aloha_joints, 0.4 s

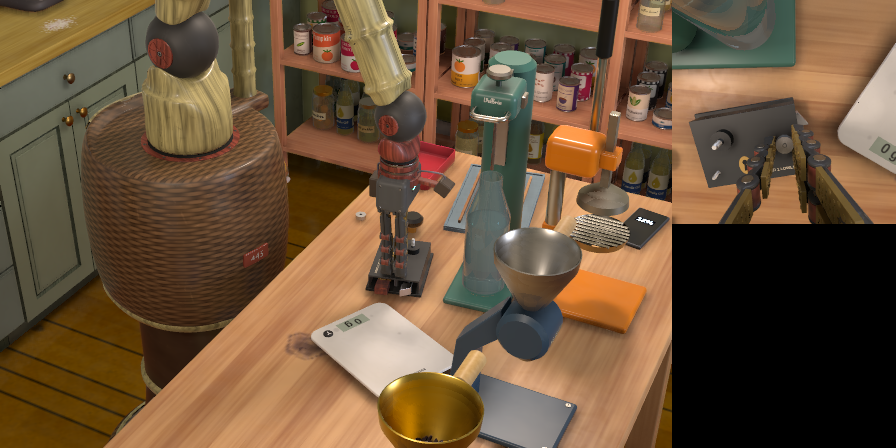R joints -12 8 43 105 0 24 169, 467 92 57, 0 0 -100, 39 -92 0, 19. Torso joints 262. Camera 1482 -1096 1116, -59 61 -53, 72 70 -1
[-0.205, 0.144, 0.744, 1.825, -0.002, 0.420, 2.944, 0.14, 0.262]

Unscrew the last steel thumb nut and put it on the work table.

[-0.205, 0.145, 0.744, 1.825, -0.003, 0.420, 2.926, 0.09, 0.262]
